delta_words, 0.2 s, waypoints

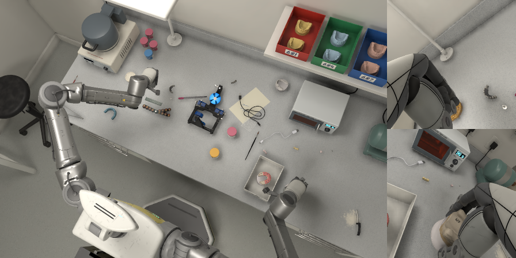R 263 1485 184, 3 100 -1, 71 -2 71, 51, tips 13 16 134, 25 82 136, 7 84 135, -12 78 131. L -364 1433 711, -8 100 2, -26 0 -97, 0, tips 22 -48 87, 19 -52 134, 6 -47 80, -11 -43 71. Base. Camera 1599, -11 95 31, 99 12 0

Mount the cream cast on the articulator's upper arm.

R left 28 up 3 away 40 ccw 10 tipright 1 close 14t504544487i498475494m500486497r500494499 L right 1 tipaway 0t500500500i500500500m500500500r500500500 B500500500
